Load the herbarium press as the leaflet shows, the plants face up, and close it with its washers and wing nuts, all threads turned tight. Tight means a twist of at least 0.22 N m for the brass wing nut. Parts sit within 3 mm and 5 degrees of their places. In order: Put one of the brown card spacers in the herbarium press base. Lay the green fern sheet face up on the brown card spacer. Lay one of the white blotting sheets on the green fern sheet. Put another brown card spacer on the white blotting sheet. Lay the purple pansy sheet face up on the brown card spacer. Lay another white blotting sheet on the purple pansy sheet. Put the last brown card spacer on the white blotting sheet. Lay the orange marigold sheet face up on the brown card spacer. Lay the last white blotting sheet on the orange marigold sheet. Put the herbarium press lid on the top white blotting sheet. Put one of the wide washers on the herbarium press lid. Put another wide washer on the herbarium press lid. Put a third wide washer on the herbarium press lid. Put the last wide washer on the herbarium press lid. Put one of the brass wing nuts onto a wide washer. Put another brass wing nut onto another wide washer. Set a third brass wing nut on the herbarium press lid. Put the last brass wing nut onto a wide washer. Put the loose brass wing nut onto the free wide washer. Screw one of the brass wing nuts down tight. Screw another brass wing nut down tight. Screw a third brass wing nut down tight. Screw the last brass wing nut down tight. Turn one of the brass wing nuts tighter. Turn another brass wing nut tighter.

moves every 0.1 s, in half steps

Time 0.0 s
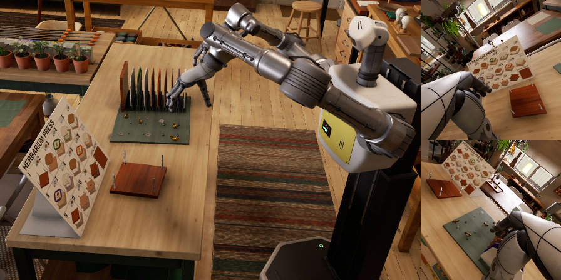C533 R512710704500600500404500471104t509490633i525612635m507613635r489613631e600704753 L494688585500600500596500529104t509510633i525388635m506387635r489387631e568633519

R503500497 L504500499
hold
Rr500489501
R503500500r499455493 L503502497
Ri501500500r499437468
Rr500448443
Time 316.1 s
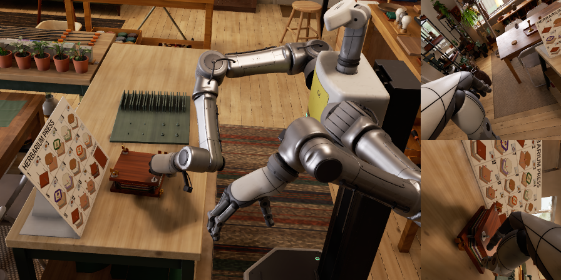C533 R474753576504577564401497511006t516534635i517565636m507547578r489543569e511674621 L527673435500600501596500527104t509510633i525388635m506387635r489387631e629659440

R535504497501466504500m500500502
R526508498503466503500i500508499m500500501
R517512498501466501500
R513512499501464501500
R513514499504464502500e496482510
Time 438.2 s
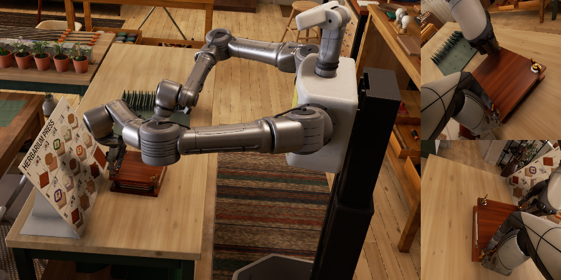C533 R470754609520596518431527433006t516535634i517566636m507547580r489544571e520681693 L432754579488597478456475414006t516465635i517434636m507453580r489456571e480673506

R498500504500618503500t500502500 L510502496499618499500e491522572
R500502506500618503500 L507500493499618501500i500502499e493510571
R501502507501618501500 L504500493499618501500e497508566
R503500506503618500500 L503500492499618501500e497510561
R504502504503618500500 L502500493497618503500t500497500e499504551
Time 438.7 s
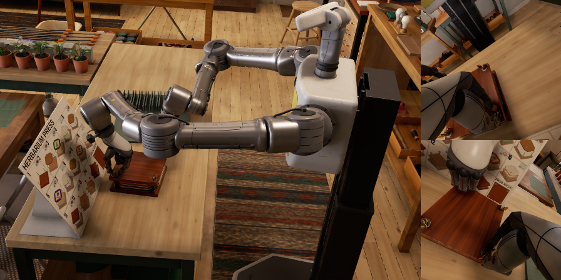C533 R469754609525596490409526533006t516534635i517565636m507547580r489544571e519691689 L432754578475597502403475501005t516466634i517436635m507453580r489456571e478678520

R506502506503618500500t501503499 L502500493497618503500
R506498503503574500500e478488466 L502496496496574501500
R502490496503480500500t501504499 L503490503496480501500t501496499i500500499
R499484496501408501500t501504499 L503482506497410503500i500499500e499490496
R500478494500382500500 L501478507499386501500e499482482
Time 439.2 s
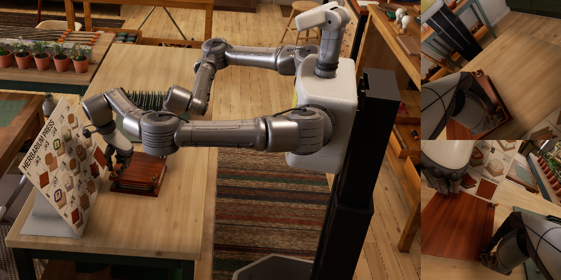C533 R469752609524597491409526533002t516537634i517565636m507547580r489544571e517688686 L432751579475597501403475501002t516463634i517436635m507453580r489456571e478677522

R503478494500380500500t500501500i500501500 L500476506499382501500e501480466
R503478492500380500500t500499500 L498478504499380501500t500501500e503480453
R503482492500380500500t500498500e512466524 L497482503501380501500t500502500e506480445
R504490493500380500500t500498500e507486513 L493490501501382501500e506478445
R507498496497380500500e499470501 L494498500501382501500e508472448
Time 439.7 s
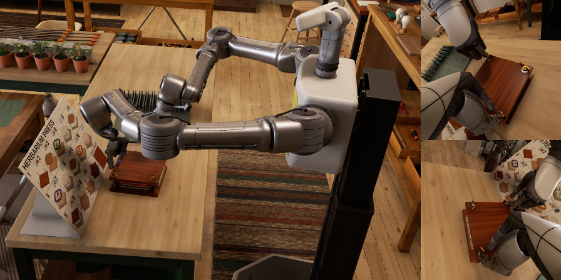C533 R470747609519596519431527433004t516536634i517565635m507547580r489544571e520680693 L432747579489597476457474414004t516464634i517435635m507453580r489456571e479671509

R506500497497380500500e490462490 L494500500501380501500
R506498497497384500500 L494500500501382501500
R509500497499388499500 L494500497500388503500
R509498497500390500500 L496500496500392503500
R510500499500392500500 L497502497501392504500
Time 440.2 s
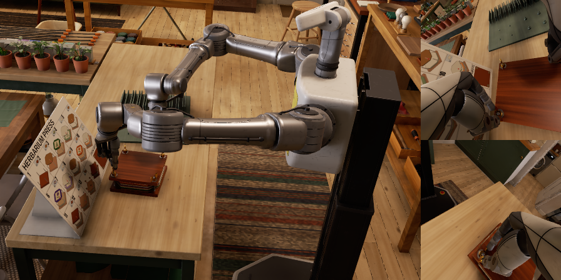C533 R470747609492596525525526407004t516536634i517565635m507547580r489544571e516675688 L431747579516596478555473421004t516464634i517435635m507453580r489456571e481660500

R510502502499390499500 L499502496501392504500
R508510503500386497500 L499510496500388503500e498494513
R507518504501384499500e472508444 L500520494501384501500e492506527
R506524506500382500500e476508446 L500526494499384501500e492514535
R504526504501388499500e480510453 L502526493499392501500e489520541
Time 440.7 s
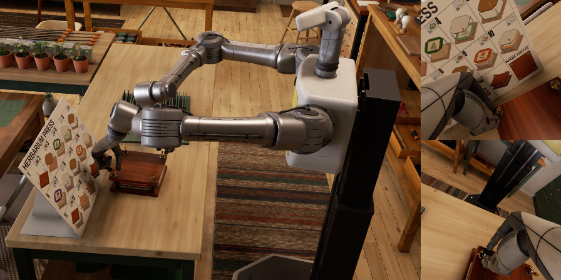C533 R471750609475597508591526468004t516536634i517565635m507547580r489544571e511678677 L431750578527596501596473501004t516464634i517435635m507453580r489456571e481660504

R504518504501430499500e488504470 L503516497497432503500
R504506502503474500500e495500486 L503506500497476503500
hold
R504500499500500500500
R501502499500508500500 L501502499500508500500
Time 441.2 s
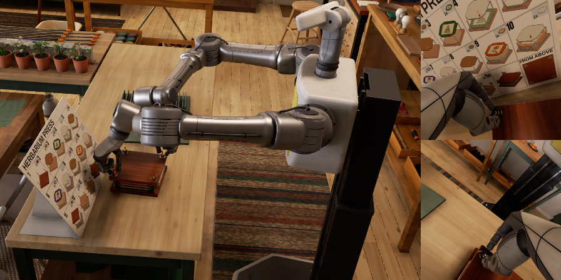C533 R471752609474597501597526498004t516536634i517565635m507547580r489544571e509679673 L431752578525597508592474529004t516464634i517435635m507453580r489456571e480662507

R500506497500550500500 L500506503500550500500
R500510494500592500500 L503508506500594500500e505504473
R500508497500598500500 L504506507500610500500e506496475
R500502497499580501500 L506502506501610501500e503494486
R501500499497546500500 L506500506503606500500
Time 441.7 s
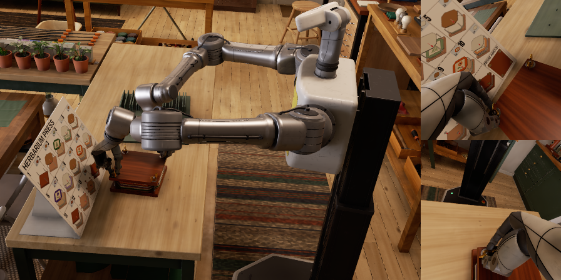C533 R470754608481597518572526436005t516535634i517566636m507547580r489544571e512681679 L431754579522596485582474449005t516465634i517433635m507453580r489456571e481661502

R503500500497518500500 L507500504503604500500i500501500
R501500499499532501500t500501500e504494510 L507502504503602500500
R499500499500564500500 L508500503500602500500
R497500500500586500500t500502500 L508500503500604500500i500502500
R497502500499600501500t500503500 L510502502500606500500
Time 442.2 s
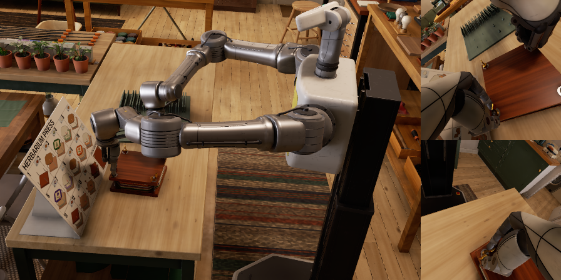C533 R470754608493596525529526408006t516534635i517566636m507547580r489544571e515680685 L431754579501597474504474403006t516465634i516433636m507453580r489456571e480666503

R496502501499606501500i499499500 L511502500500608500500e491542539
R497500503499608501500 L510502499499610499500t500499500i500503499e492538552
R497502503500608503500t501504499 L509502497499610499500t500498500e493532559
R497502503500608503500 L509502495499608499500e494522564
R498502504499606501500i500498499 L509502495497608500500i500503499e496516565
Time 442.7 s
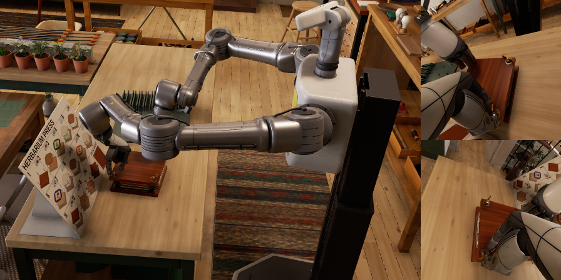C533 R470754608518596520437526427007t516534635i517566636m507547580r489544571e520681693 L432754579478597487419475446006t516466635i516433636m507453580r489456571e479675514

R500502506499604501500t501505499 L507502493497606500500i501504499e497516561
R498502504501572501500i499498499 L506500494497572500500t501496500e499508542
R500500500501530501500t501506498 L503500497497528500500
Rt501507498 Lt501495499
Lt501495499
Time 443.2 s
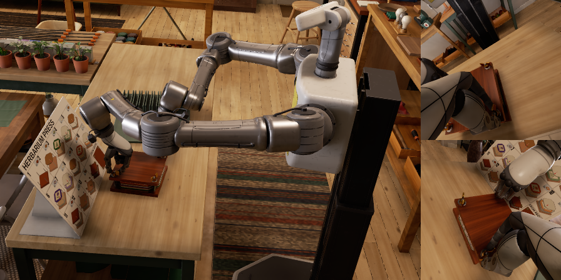C533 R470754609524597510413526459007t516533635i517566635m507547580r489544571e521685693 L432754579475597497405475484007t516466635i517434636m507453580r489456571e478676521

R501500501 L504502499499502501500t501493498
R501500501501506501500t501507498i500497499 L504502499499506501500
R501500501501512501500t502516495i502487496m500500498r500500498 L503500497499510501500t501488497i501509498m500500498r500500498
Rt503526491i504478491m500500496r500500497 L503500497499508501500t502483495i502514496m500500496r500500497
Rt504533487i505472487r500500497 Lt502481494i503517494r500500497
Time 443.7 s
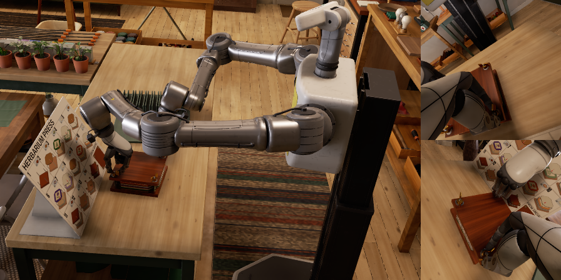C533 R470754609524597509411525463003t516536634i520562635m507547577r490544569e521686693 L432754579475597498404475488005t516465635i517434636m507453577r489456569e478676521

Rt503532487m500500497r500500497 Lt502483495i503515495m500500496r500500497
Rt503529488i503476488m500500497r500500497 Lt501484495i502514495m500500497r500500497
Rt502523490i504479490m500500497r500500497 L501500499499502501500t501488496i502512496m500500497r500500497
Rt502521491i504480491m500500497r500500497 Lt501488496i502511496m500500497r500499497
R501498499500510500500t501518493i503483493m500500497r500501497 L503500497499510501500t501488496m500500497r500499497
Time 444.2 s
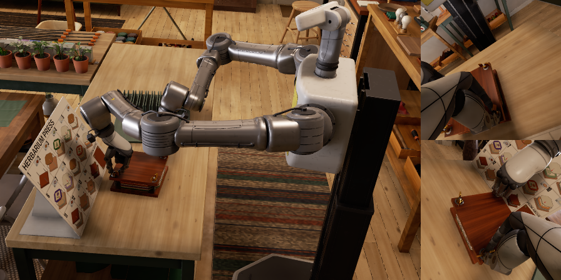C533 R470754609524597509410526464000t517541633i518561634m507547573r490544564e521686693 L432754579475597498404475489001t517462634i517436635m507453573r489456564e478676521

R500498500500530500500t501516494i502484493m500500497r500501497 L503500497499530501500t501489496m500500497r500499497
R501498501501538501500t500514495i502486494m500500497 L503500497499538501500t501488496i502513496m500500497r500499497
R500498500501524501500t500512496i502488496m500500497r500501498 L503500497500524500500t501486496i503515495m500500497
R500498500t500511496i502490496m500501498 Lt501484495i503517494m500499498r500499498
Rt500511496m500501498r499501499 Lt501485495i503516494r500499499
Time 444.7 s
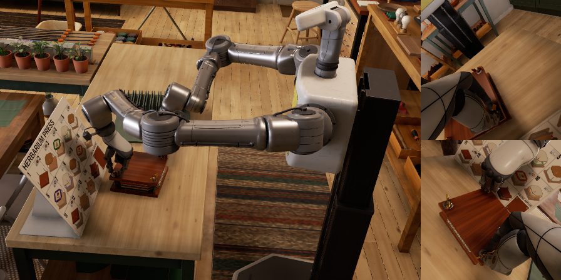C533 R470754609525597504405526481000t517539633i518560634m507548569r489545561e520688692 L432754579475597503404475508001t517461634i517435635m507453569r489454561e478677523

Rt500510497i501492497r499501499 L504500499t501487496i503515495m500499499
R501498499500510500500t500511497 L504500499499510501500t500488497i502513496
R501498501500530500500t500512496i501490496 L504500496499530501500t500489496
R501500501501538501500t501512496 L504500496500538500500t500489496i502512496e500498517
R501500501501524501500t501512496i501491496 L503500497500524500500t501491497i502510497
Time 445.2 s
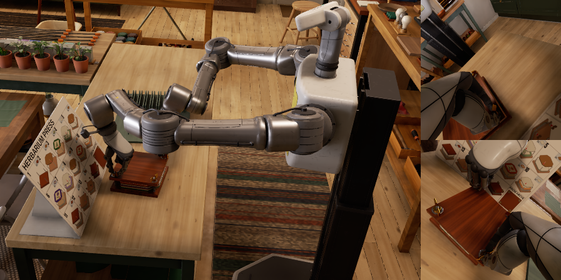C533 R469754609525597500403525500000t517538634i519560634m507548568r489546560e520690691 L432754578476597507407475526003t516462634i517436635m507452568r489454560e478677524

Rt500512496i500492497 Lt500491497
Rt500512496 Lt501490497
R501498499t501513496 Lt501490497
R501498499501510499500t501513496 L503500497499510501500t501489497i502511497
R501498501500530500500t501512496 L503500497499530501500t501489497
R503498503501538501500t501512496 L504500496500538500500t501489497
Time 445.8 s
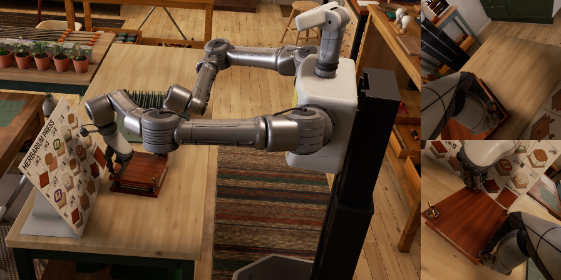C533 R470754609526597496404526510000t516538634i518560634m507548568r489546560e520691690 L432754578477597509410475536003t516462634i517436636m507452568r489454560e478677524

R501498501501524501500t501512496 L503500497500524500500t500491497i501509497
Rt501512496i501493497 Lt500492498i501507498
Rt501512496 L504500499t500493498i501506498m499500501r500500501
Rt501513496 Lt500494498m499500502r500500502
R500498500503510500500t501514496i500492497 L504500499501506501500t500494498i501506498m500501503r500501502
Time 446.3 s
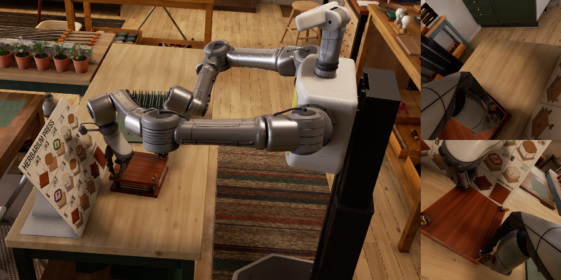C533 R470754609525597494406526521000t516537634i519560634m507548568r489546560e519692689 L432754578478597512414475545003t516463634i517435636m507452569r489454561e478677525

R500498500501530499500t501514495i500491496 L504500499501514501500t500493498i501507498r500501502
R501498501500538500500t502515495 L503500497500516500500t500490497i501509497m500500501
R501498501501524501500t502515495 L504500499500512500500t501488496i502512496m500499499r500500499
Rt502516495 Lt501487496m500499498r500499498
Rt502517494i501490496 Lt501487496i502513496
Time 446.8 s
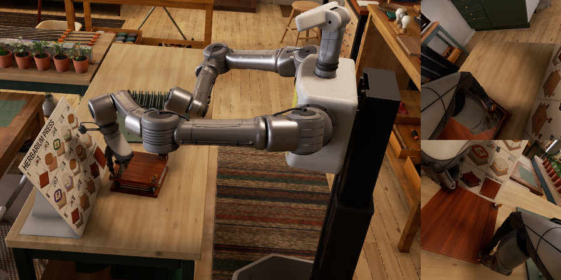C533 R470754609523597489411526538001t516537634i518559634m507548568r489546560e519694687 L432754578479597514418474552003t516463634i517435635m507452569r489454562e478677524

Rt502517494 Lt501486496
R499498499503494500500t501510497i501494498 L506500500499492501500t500492498i501508498e500494511
R499498499501470501500t500502500i500499500e498482504 L506500500499470501500t500499500i500501500
R499498496500452500500t500499500i500501500 L506500503500452500500t500501500i500499500
R499500496500444500500i500501500 L506500503500444500500m500500501
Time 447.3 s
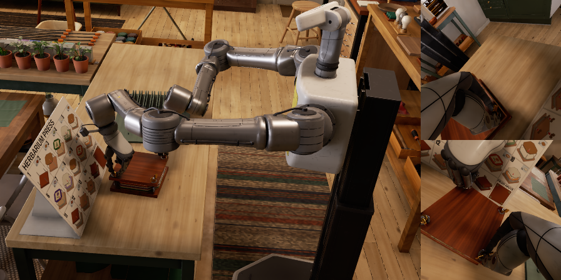C533 R469754609525597495405526519002t516536634i518559634m507548568r489546560e519691689 L432754578476597509409475534004t516464635i517436636m507452568r489454561e478676524

R502500496500450500500 L503498503500434500500
R503502497500472500500 L501488504500410500500e500494483
R503502500m500500502r500499502 L503480506501390501500m500500502r500501503e498482469
Ri499503501r500498505 L501476504501384501500m500501505r500502506e501474452
Rm500500502 L500476503503382500500m499499505r500503507e501474446
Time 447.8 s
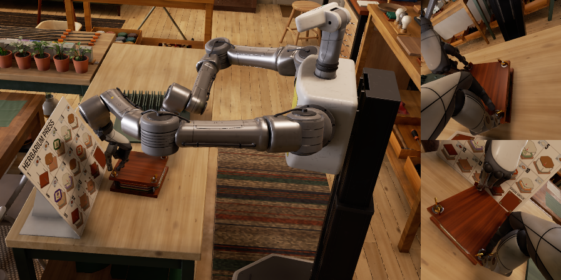C533 R469754609526597501403526497003t516536634i518562635m507548569r489545564e520690691 L432750579479596484423474442004t516464634i517435636m507452573r489455565e478673516

Ri499503501m500497505r501499506e497492497 L497480503503382500500m499501506r500501506e506472445
Ri499502500m499499507r501499505 L494484503501382501500m500501505r500500504e508468448
Ri499502500m499500505r500499505 L496492501501382501500t500501500m500501504r500500503e508462456
Rm500500503 L497500500503386500500e508460468
Rm500500502r500500502 L497500500501392501500m500500502
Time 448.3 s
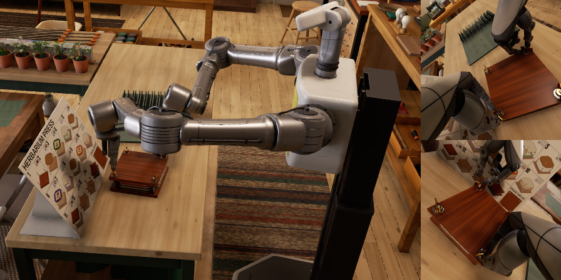C533 R469754609526597501403526497004t516536634i517565635m507547576r489543570e520689691 L431747579503596474507474404004t516464634i517435636m507453579r489457571e481663503

Rm500500502 L496500498501396501500
Rm500500502 L497500497501396501500
Rm500500502 L499502496500398503500e503474506
Rm500500502 L499502496500394503500
Rm500501502 L500500494499386501500e497492523
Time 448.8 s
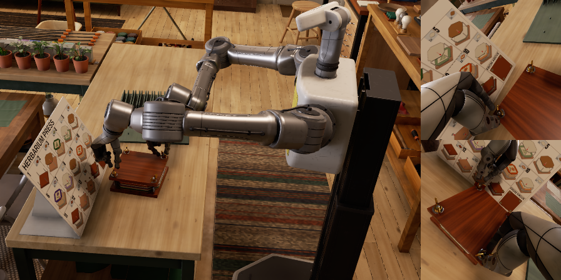C533 R469754609526597501403526497004t516536634i517565635m507546579r489543571e520689691 L431747578525596491589473463004t516465634i517435636m507453580r489457571e482655502

L502500493499382501500
L503500494499384501500e492500541
L503502497499418501500
L501500499499466501500
hold
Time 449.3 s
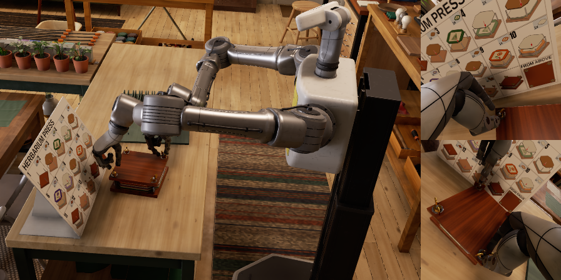C533 R469754609526597501403526497004t516536634i517565635m507547580r489543571e520689691 L431747578525597509592474530004t516465634i517435636m507453580r489457571e481655508

L504500499
L504502499
R504500496 L503510500
R509502492 L501520501
R507502493 L501526501
